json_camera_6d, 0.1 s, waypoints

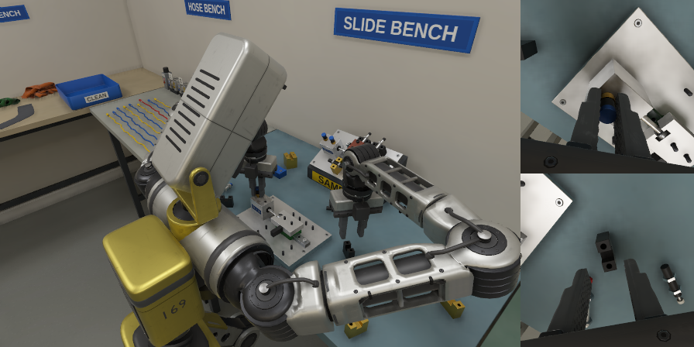R 225 145 791, 6 83 56, 99 -10 5, 34. L -7 55 951, 6 83 55, 93 15 -33, 14. Base. Camera 659, -6 -83 -55
{"right": {"position": [0.225, 0.145, 0.791], "rotation": [-0.096, -0.549, 0.831, 0.994, -0.103, 0.047], "gripper": 0.034}, "left": {"position": [-0.007, 0.055, 0.951], "rotation": [0.354, -0.536, 0.767, 0.933, 0.149, -0.327], "gripper": 0.014}, "base": [0.000, 0.000, 0.000]}

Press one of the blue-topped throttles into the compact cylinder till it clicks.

{"right": {"position": [0.225, 0.145, 0.791], "rotation": [-0.096, -0.548, 0.831, 0.993, -0.104, 0.047], "gripper": 0.034}, "left": {"position": [-0.006, 0.060, 0.954], "rotation": [0.354, -0.536, 0.766, 0.933, 0.149, -0.327], "gripper": 0.000}, "base": [0.000, 0.000, 0.000]}
